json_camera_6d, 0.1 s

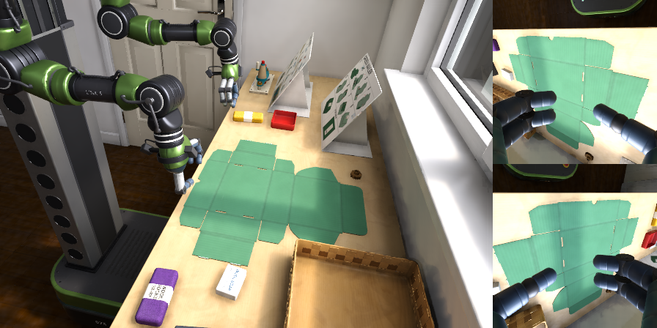R -131 22 818, 21 42 88, 12 -91 40, 40, tips 0 -29 129, 12 28 131, -12 28 131. L -54 -195 1116, 0 100 10, 24 -9 97, 40, tips 0 29 130, 12 -28 130, -12 -28 130. Base. Camera 698, 5 -80 -60
{"right": {"position": [-0.131, 0.022, 0.818], "rotation": [-0.971, -0.023, 0.237, 0.120, -0.908, 0.401], "gripper": 0.040, "thumb": [0.000, -0.029, 0.129], "index": [0.012, 0.028, 0.131], "middle": [-0.012, 0.028, 0.131]}, "left": {"position": [-0.054, -0.195, 1.116], "rotation": [-0.971, -0.025, 0.237, 0.238, -0.095, 0.967], "gripper": 0.040, "thumb": [0.000, 0.029, 0.130], "index": [0.012, -0.028, 0.130], "middle": [-0.012, -0.028, 0.130]}, "base": [0.000, 0.000, 0.000]}

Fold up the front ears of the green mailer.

{"right": {"position": [-0.131, 0.025, 0.821], "rotation": [-0.971, -0.024, 0.236, 0.120, -0.908, 0.401], "gripper": 0.040, "thumb": [0.000, -0.028, 0.130], "index": [0.012, 0.028, 0.131], "middle": [-0.012, 0.028, 0.131]}, "left": {"position": [-0.054, -0.191, 1.119], "rotation": [-0.971, -0.026, 0.236, 0.238, -0.094, 0.967], "gripper": 0.040, "thumb": [0.000, 0.029, 0.130], "index": [0.012, -0.029, 0.130], "middle": [-0.012, -0.029, 0.130]}, "base": [0.000, 0.000, 0.000]}
